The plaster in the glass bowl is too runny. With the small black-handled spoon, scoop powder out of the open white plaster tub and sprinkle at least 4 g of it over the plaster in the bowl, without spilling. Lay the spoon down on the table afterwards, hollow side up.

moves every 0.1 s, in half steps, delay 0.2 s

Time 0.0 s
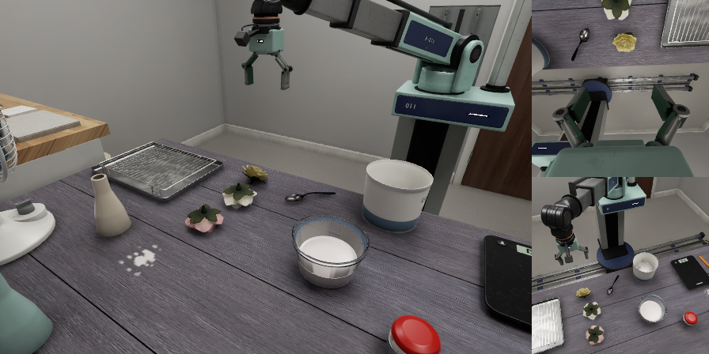C529 R500546448500600500416500554096e522495459

hold
R505508497497506503500
R514522493493514505500
R528542485488524508500
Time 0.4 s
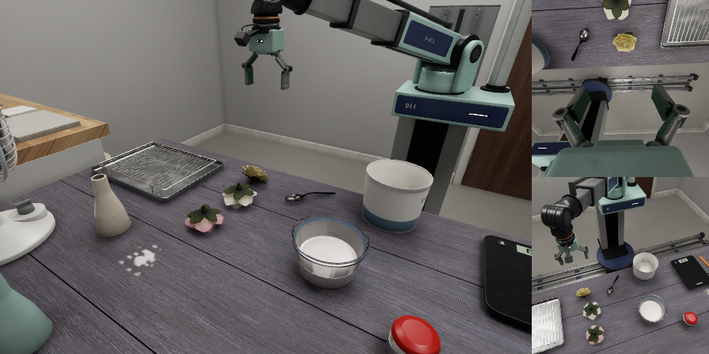C529 R500546448500600500416500554096e522495459

R539562478484534513500
R548576470482540516500
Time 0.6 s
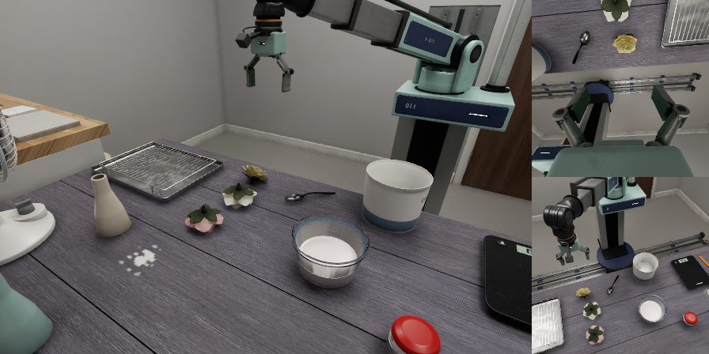C529 R501548447498600498418500558096e523496459

R555586462481544520482
R555590455481546520500
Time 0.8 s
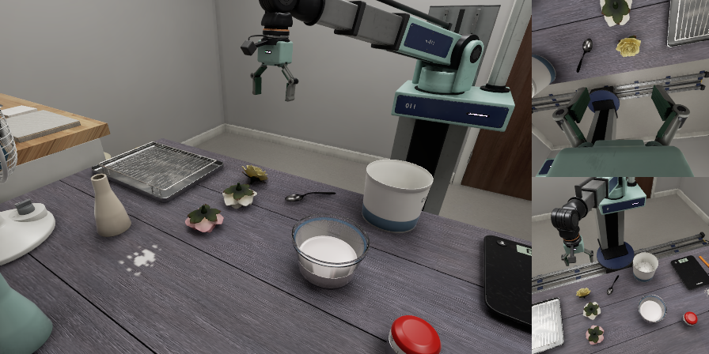C529 R506556444492599492427499569096e532504460

R555592452483544520464
R554590451486540520500
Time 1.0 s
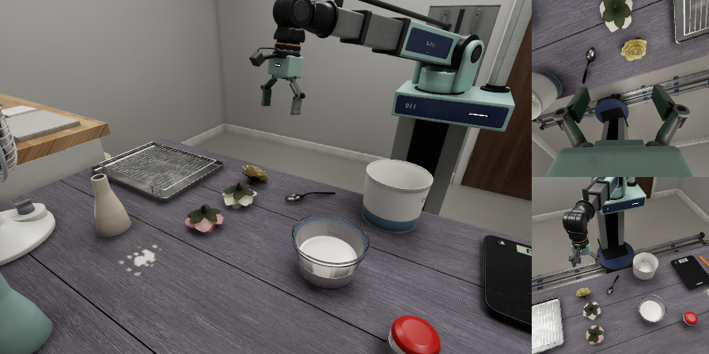C529 R510562441486598489435499576096e536508460

R552588450489536520467
R549584450490532518500
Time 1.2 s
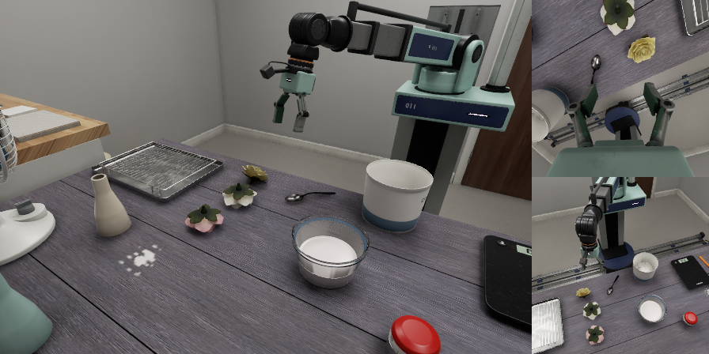C529 R516572436477596487449500586060e550520457

R546580450492528516483
R544574453494524513500
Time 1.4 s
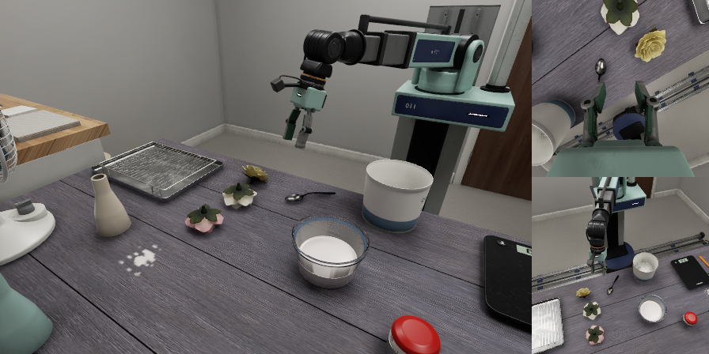C529 R520579431470594487458499591043e557527454

R543568455494520511500
R537558461495516509500
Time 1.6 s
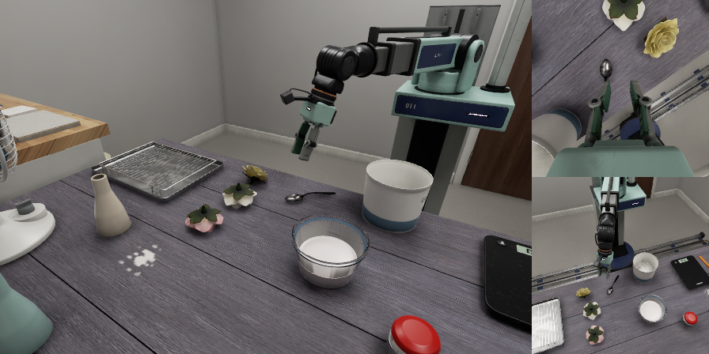C529 R523585428466593487463500593032e561531452

R529544472498512506500
R518528481
